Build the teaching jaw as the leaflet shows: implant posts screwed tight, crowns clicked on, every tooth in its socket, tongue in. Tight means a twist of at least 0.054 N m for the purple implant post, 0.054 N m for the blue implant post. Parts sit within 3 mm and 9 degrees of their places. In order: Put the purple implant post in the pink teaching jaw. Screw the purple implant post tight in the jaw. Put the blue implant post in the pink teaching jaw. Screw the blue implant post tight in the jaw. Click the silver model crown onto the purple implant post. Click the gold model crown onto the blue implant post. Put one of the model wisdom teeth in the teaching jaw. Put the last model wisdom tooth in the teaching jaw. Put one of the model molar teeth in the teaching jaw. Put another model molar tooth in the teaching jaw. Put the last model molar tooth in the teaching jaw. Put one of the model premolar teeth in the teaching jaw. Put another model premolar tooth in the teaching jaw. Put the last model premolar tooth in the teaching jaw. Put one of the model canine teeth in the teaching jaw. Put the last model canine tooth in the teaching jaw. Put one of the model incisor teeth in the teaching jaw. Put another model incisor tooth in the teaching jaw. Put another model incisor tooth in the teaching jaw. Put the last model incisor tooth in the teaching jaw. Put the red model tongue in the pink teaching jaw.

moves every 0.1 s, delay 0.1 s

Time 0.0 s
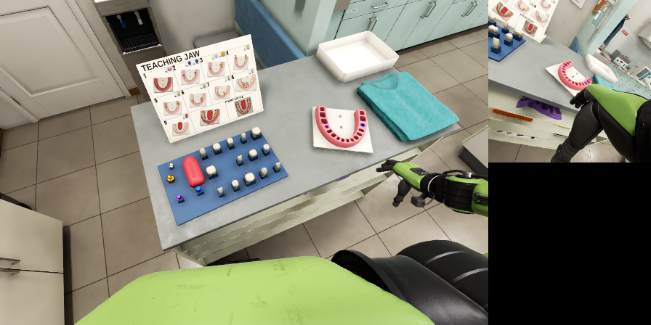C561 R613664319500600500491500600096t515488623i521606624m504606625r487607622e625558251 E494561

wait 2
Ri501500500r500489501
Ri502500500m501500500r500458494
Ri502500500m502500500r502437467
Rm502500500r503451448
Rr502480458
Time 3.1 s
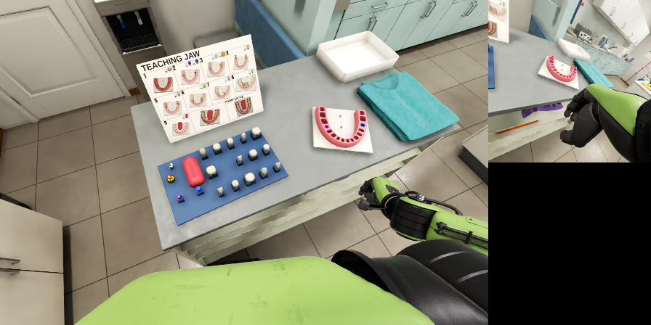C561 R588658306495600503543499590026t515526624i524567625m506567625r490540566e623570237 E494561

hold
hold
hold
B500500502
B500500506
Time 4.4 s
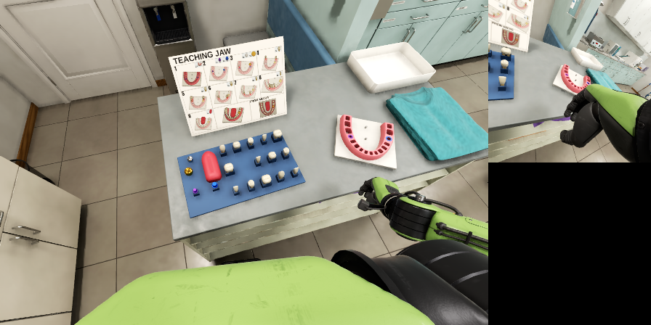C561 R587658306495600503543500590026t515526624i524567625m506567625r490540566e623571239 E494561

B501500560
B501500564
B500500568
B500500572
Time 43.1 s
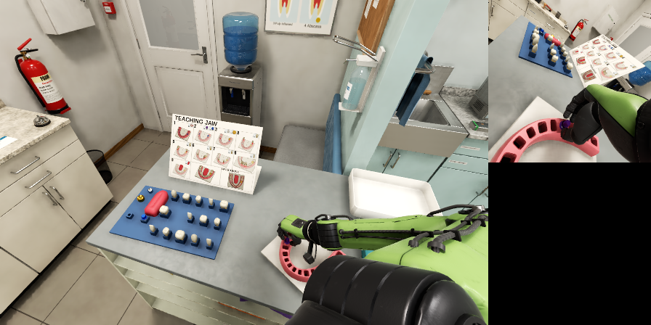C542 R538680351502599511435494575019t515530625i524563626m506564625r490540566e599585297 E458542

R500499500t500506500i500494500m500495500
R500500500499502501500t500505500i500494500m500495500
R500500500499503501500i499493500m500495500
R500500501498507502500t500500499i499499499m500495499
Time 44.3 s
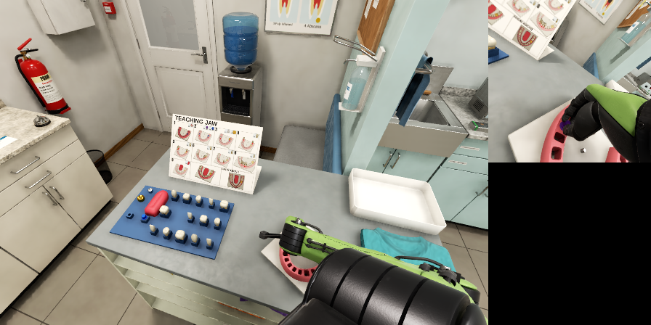C542 R538681351501600500543499590004t513536624i524554626m506555625r490540561e587612284 E458542

R500500502499556501500t505517495i498493498r500501497
R499500502500556500500
R499500502502548498500
R499500502502527498500t506517494i498492497r500501498
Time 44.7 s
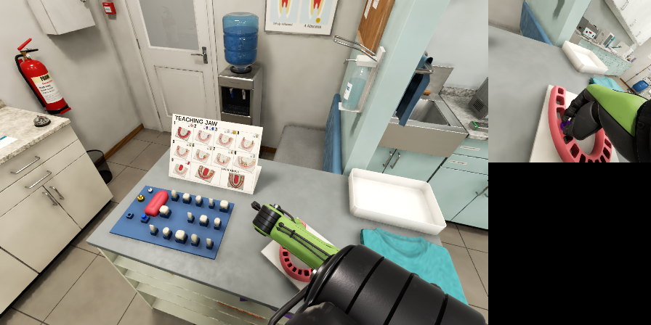C542 R538681351499600501598500522003t513537625i525554626m505555626r490541558e563627290 E458542

R500500502501509499500
hold
hold
R500500503500498500500t505511497i498495498m500495497r500501500
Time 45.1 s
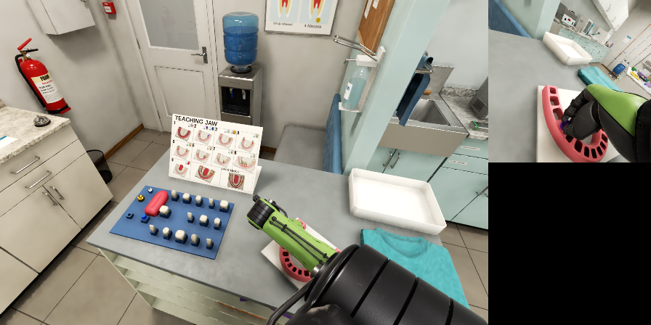C542 R537681351500600501599499513003t513537625i525554626m505555626r490542556e561628291 E458542

Rt501503499i499499499m500499499r500501500
R499500503500498500500t500499500i500501500m500501500r500499500
R500500503500494501500t500498500i500502500m500503500r500499500
R501500503499478502500t500497500i500503500m500504500
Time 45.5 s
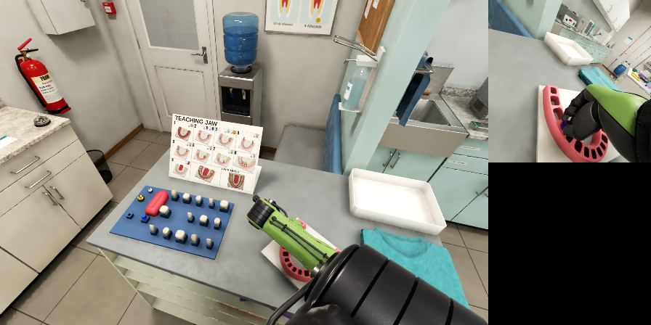C542 R537681351500600501598500517006t512535625i525556626m505557626r490542556e561628291 E458542

R501500502498461502500t501495500i500506500m500505500r500500501
R501500500499453501500t502493500i499508500m500507500r500499505
R500500499501451500500t502496500m501504500r500498506
R499500499502451498500t502499500i499503500r500499506
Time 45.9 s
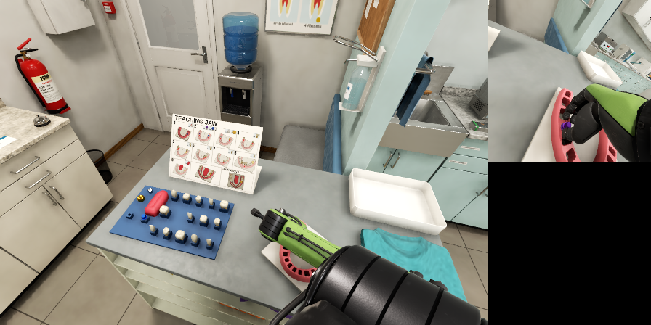C542 R538681351499600499569501573020t514529625i524564626m505564626r490540560e577620285 E458542

R498501499502451497500r500500505
R499501499504451498500
R501501499504451502500i500499500r500500502
R502500499503451505500
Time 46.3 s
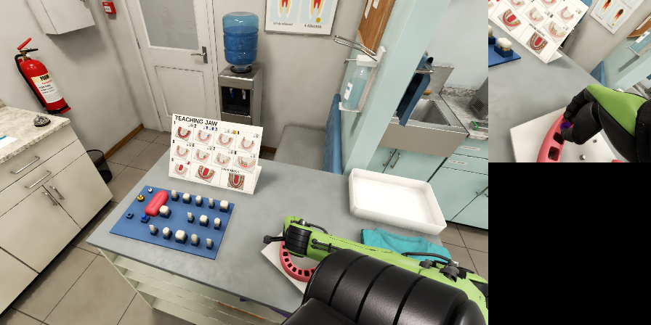C542 R538681351501600503512497599020t515530625i524564626m506564626r490540565e590609285 E458542

R502500499501451504500
R499500499504452495500
R498499498509456487500
R499499498508473490500
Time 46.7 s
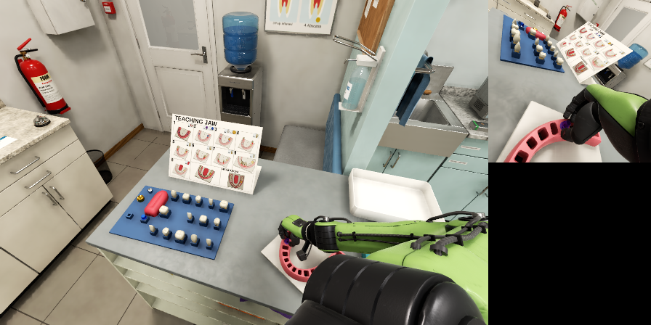C542 R538681350503599511437494578019t515530625i524563626m506564626r490540566e599587295 E458542

R500499499503490497500
hold
hold
hold
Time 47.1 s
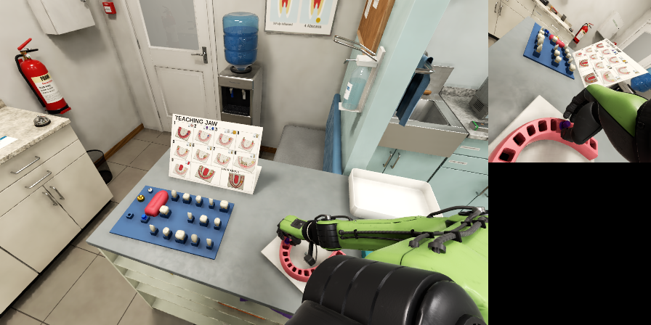C542 R538680351505599514430493571019t515530625i524563626m506564626r490540566e599586297 E458542

hold
Rt500506500i500493500m500494500
R500500500500501500500
R500500500500502500500t500506499i500492499m500494499
R499500500500502500500t500506499i500492499m500494499
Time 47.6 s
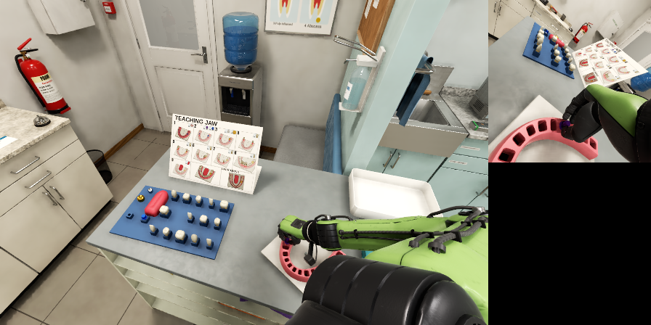C542 R538681351505599513431493572009t515534625i524558626m506559626r490540566e599586296 E458542

R499500500499503501500t500501500i500498499m500495500
R500500500498505502500m500496500
R500500501496513505500t501504499i499496499m500500499
R501501501494523507500t501509497i498493498m500498498r500500499
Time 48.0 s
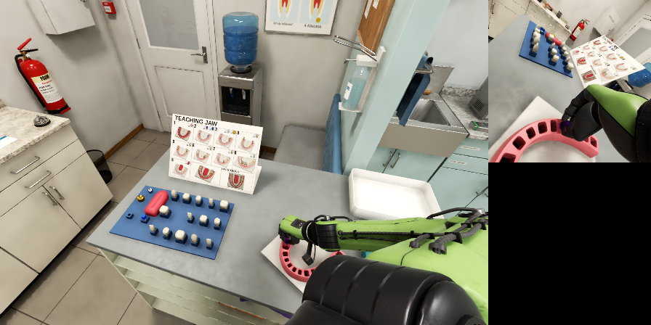C542 R538681351504599512435493576006t514534625i524556626m506555626r490540566e599586296 E458542

R501500501493527509500t502513496i498492498m500496498r500500497
R501500501495528509500
R501501504499529503500t503511497m499495498r500500497
R500501506501529496500t503512496r500500497
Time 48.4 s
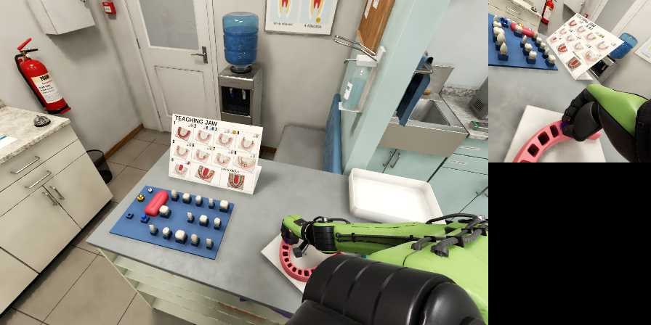C542 R538681351494600503473495596004t514535625i524553626m506555625r490540563e598593292 E458542

R498501503500529493500t503515495
R497500499497530494500t503517494m500497498r500500497
R498500500496539499500t504517494i498493497
R499500501497550504500t504515495m500496498r500501497
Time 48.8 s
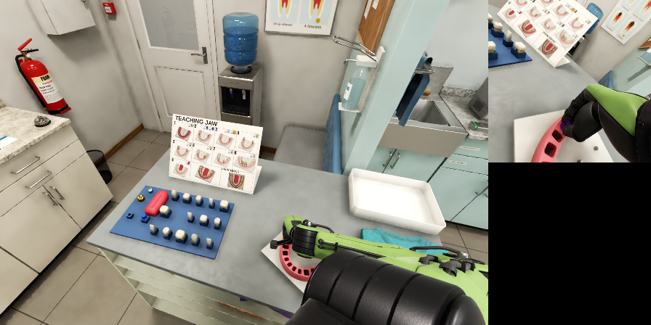C542 R538681351503600502519497598003t513536624i524554626m506553624r490540559e588611284 E458542

R499499501498556504500
R499500501498558502500
R499500502499557500500r500501499
R498500501501553498500
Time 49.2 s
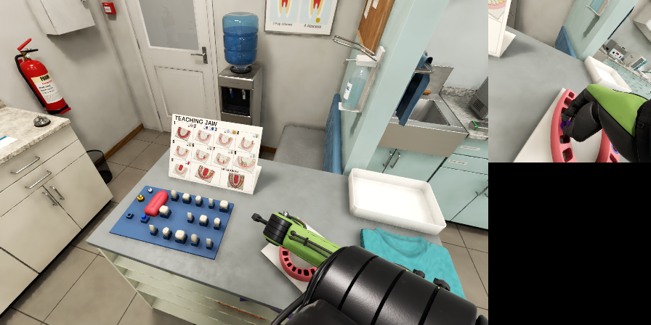C542 R538681351498600499580502561002t513536624i524554626m506553624r490541557e573623286 E458542

R498499501502533498500
R498499501501512499500t505515495i498491497m500495498r500501499
hold
hold
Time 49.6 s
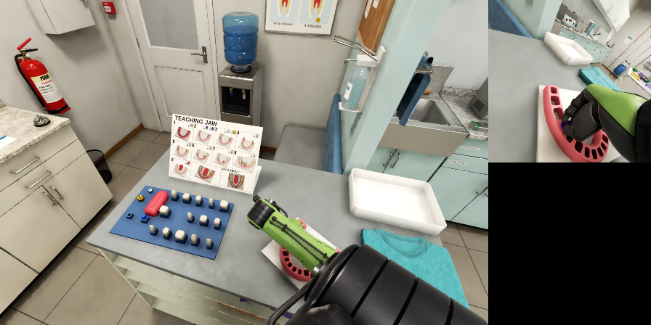C542 R537681351500600501599500514002t514537624i525554626m506553624r490543556e560628291 E458542

Rt503511497i498493497m500496498
R499500502500498500500t501504499i499498499m500499499
Rt500499500i500501500m500501500
R499499502500495501500t500498500i500502500m500503500
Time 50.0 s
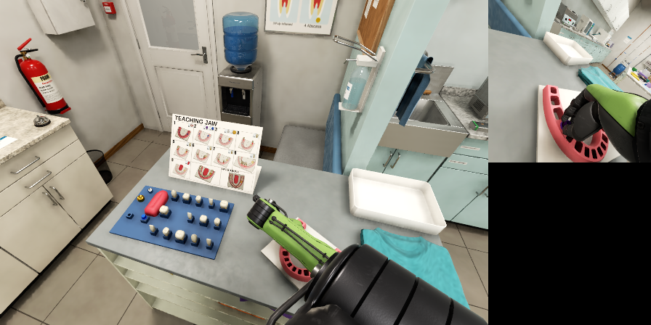C542 R537681351500600501599500515003t514536624i525555626m506553624r490543556e561628291 E458542

R499499502498478502500t500497500i500503500m500504500
R500500502498460502500t500496500i500504500m500504500
R500500501499452501500t501496500i499508500m500507501r500498505
R500500499501451500500i499506499m500507501r500499505
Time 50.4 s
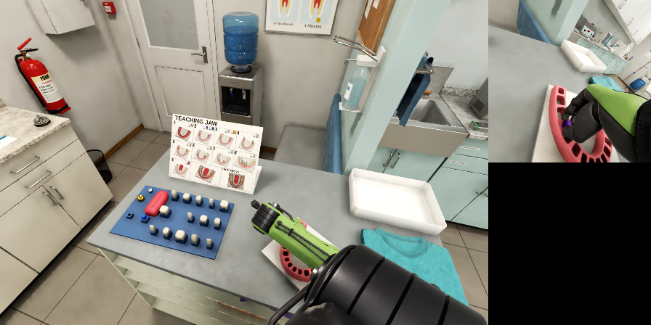C542 R538681351498600499590502544010t513533624i525558626m506558624r490543556e568625288 E458542

R499500499502451498500m500504501r500499506
R498501498502452497500r500499505
R499501498503452497500r500499505
R500501499504452498500
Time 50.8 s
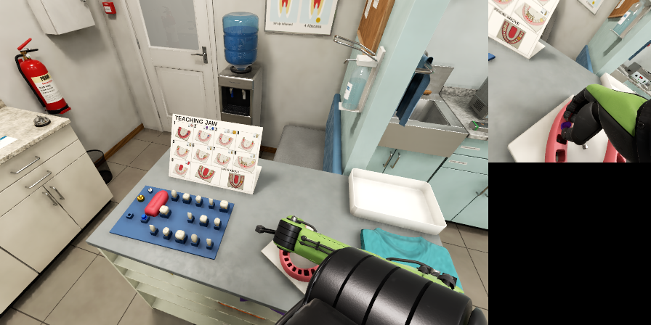C542 R537681351502600500538499592019t514530624i524564625m506564625r490541563e585614284 E458542

R502500499503454503500
R503500499501456506500
R501500499502455499500
R498500498508454488500
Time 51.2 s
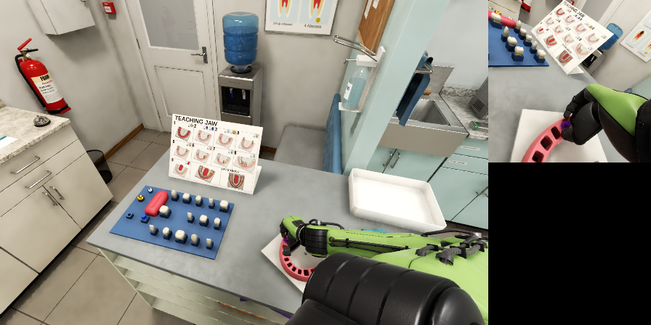C542 R538681351497600505463494593019t514530624i524564625m506564625r490541566e598589294 E458542

R498500498509467488500
R499499499504486495500
hold
R501500500
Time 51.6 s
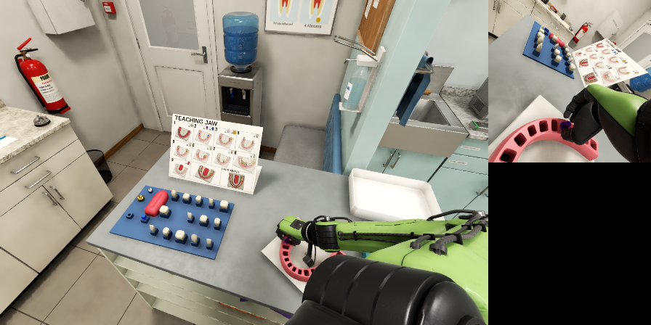C542 R538681351505599515430493571019t514530624i524564625m506564625r490541566e599587296 E458542

hold
hold
R500500500500501500500t501505500i500496500m501495500
R500500501
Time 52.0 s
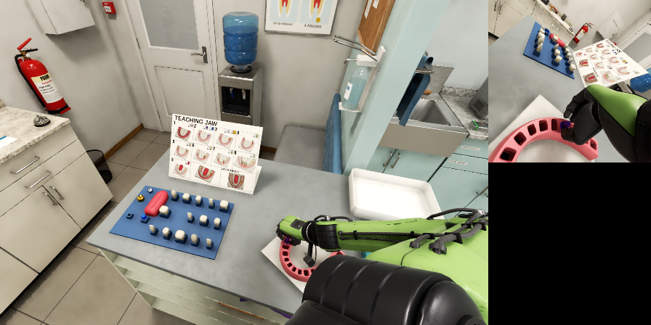C542 R538681351506599514430493572019t514530624i524564625m506564625r490541566e599587296 E458542

R500500501500502500500t500505500i500496500m500495500
Rt500504500i500495500m500495500
R500500500499502501500t500499500m500495500
R500500500498505502500i500495500m500495500
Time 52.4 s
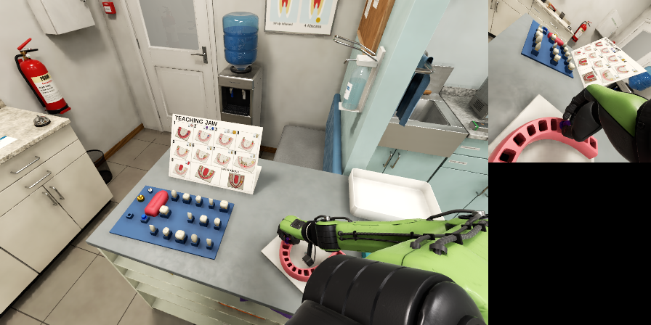C542 R538681351506599514432493573007t515535625i524558625m506557626r490541566e599587296 E458542

R500500501496514505500i500495500m500499500
R500501501494523508500t500505499i499499499m500498499
R501501500493527510500t501511497i498497498m499496497r500500498
R502500501494528509500t501512496m499495497r500500497
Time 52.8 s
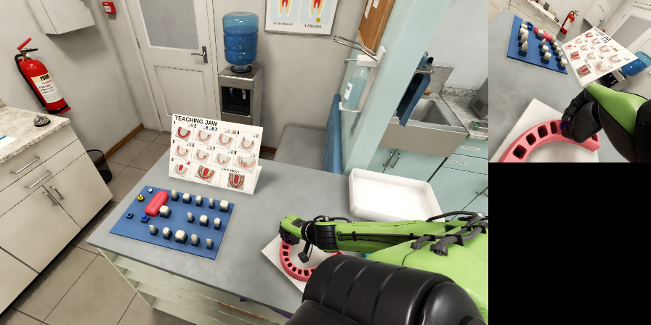C542 R538681351501600508448494585006t515534625i524555626m507555626r490541566e599588294 E458542

R501500504498529503500t502512496i499496498m499493496r500500497
R500501506501529496500t502509497m500493497r500500497
R498500503500529493500t501513497m500497499r500500497
R496500499497530494500t501516495m500498499
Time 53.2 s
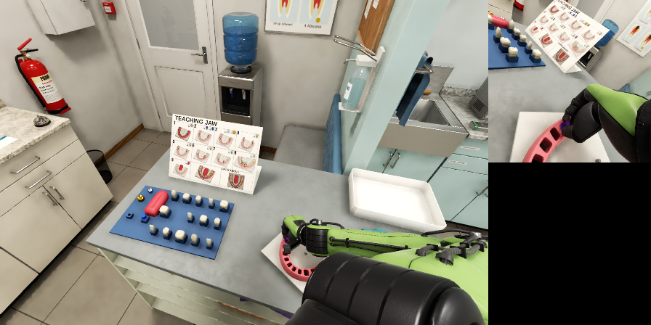C542 R538681352499600505495495600004t515534624i523554624m506550623r490541562e594602288 E458542

R497500500496539499500t502516495i499496499m500498499r500501497
R499500502497550504500t504514495i499494498m500496498
R499499502498556504500t504513496r500501497
R499499502498557502500
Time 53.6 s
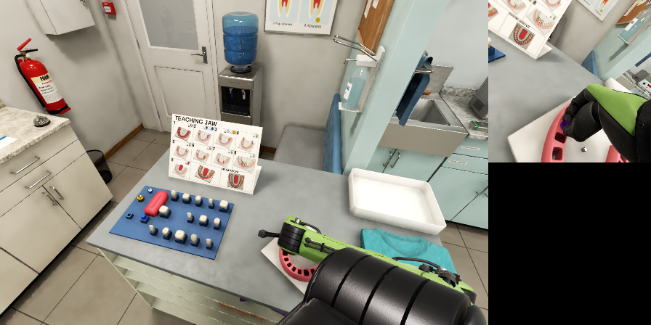C542 R538681351499600500556501583002t513536624i524555625m506551623r490542558e578620285 E458542

R499499503500557500500
R498499503502553498500t505513496r500501499
R498499502502533498500
R498499503501512499500
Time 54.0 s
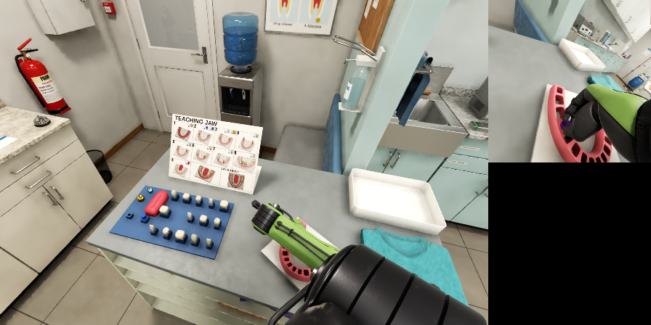C542 R537681351500600501598500518002t513537624i524556625m506552624r490542556e561628291 E458542

Rm500494497
hold
Rt503510497i499495499m499495498
Rt501504499i500498499m499499499
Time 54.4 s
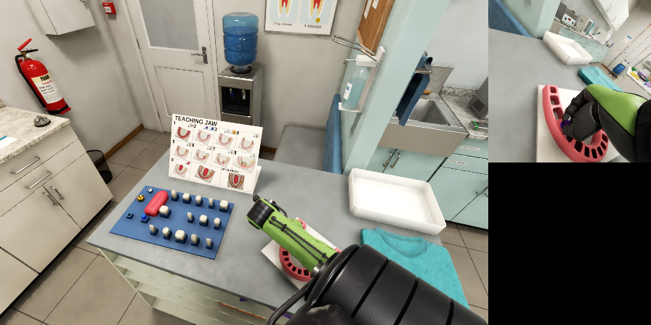C542 R537681351500600501599500513002t514537624i524556625m506551624r490543556e560628292 E458542

R499499504500498500500t500499500i500501500m500501500
R499499504500497500500t500498500i500502500m501502500
R499499504500494501500t500497500i500503500m500503500
R500499504499478502500t500496500i500504500m500505500
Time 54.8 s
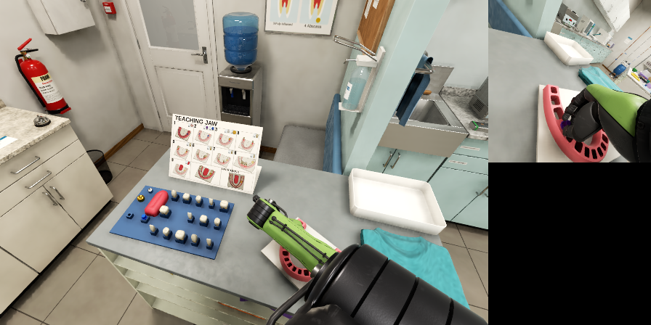C542 R537681351500600501599500515005t513535624i524557625m506553624r490543556e561628291 E458542

R500500504498460502500t501496500i500506500m500510501r500498504
R500500503499451501500i499504500m501511501r500497506
R500500500501449500500t502498500r500498507
R499500498502449498500t501499500m500502501r500500506
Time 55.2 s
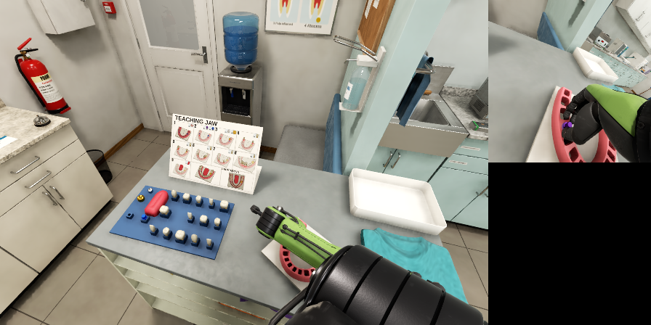C542 R538681352499600499574502567018t514531624i524563625m506564625r490540561e577620285 E458542

R498500498502450497500m500498500
R499501499504450499500m500498500r500500502
R501501499504450502500
R502500498503450503500
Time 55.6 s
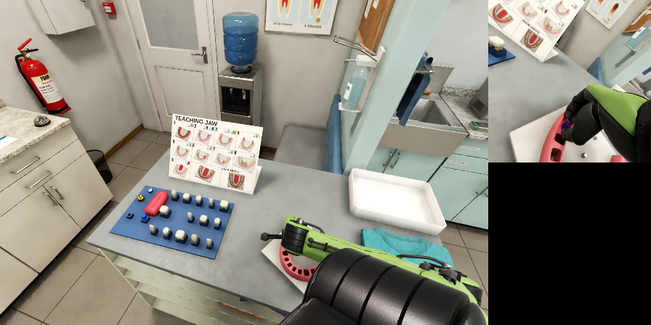C542 R538681352501600504509496600019t515530624i523563625m506564625r490540566e594602287 E458542

R501499499501453502500
R500499499500470501500
R500500500500489501500
R500500500
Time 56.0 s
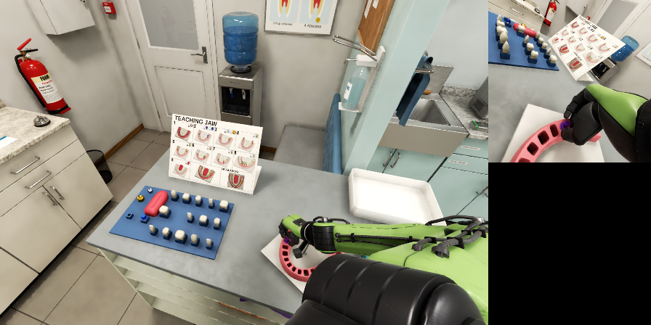C542 R538681351496600505457494590019t515530624i523563625m506564625r490540566e598588294 E458542

hold
hold
hold
R500500500t500504500i500496500m500496500
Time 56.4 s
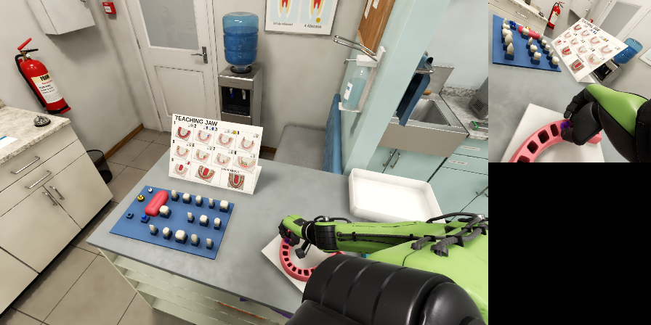C542 R538681351496600505457494590019t515530624i523563625m506564625r490540566e599588295 E458542

R500500499499501501500
Rt500504500i500496500m500496500
R500500500500502500500t500504500i500496500m500495500
R500500500500503500500t500504500i500496500
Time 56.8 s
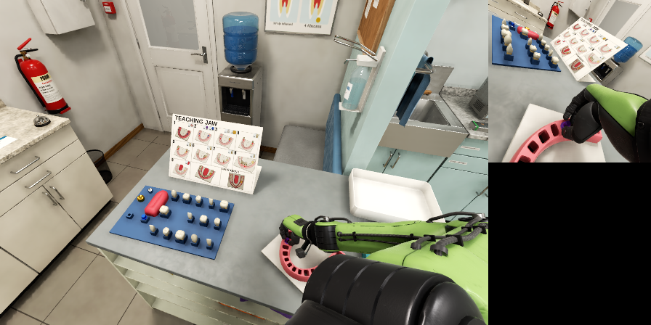C542 R538681351495600504457494590012t515533624i523560625m506560625r490540566e599588295 E458542

R500500500499506500500t500499500i500496500m500495500
R499500500500519497500i500495500m500495500
R497501501501534494500t500504499i500499499m500499499
R497500500499542495500t501511497i499498499m500499498r500500498
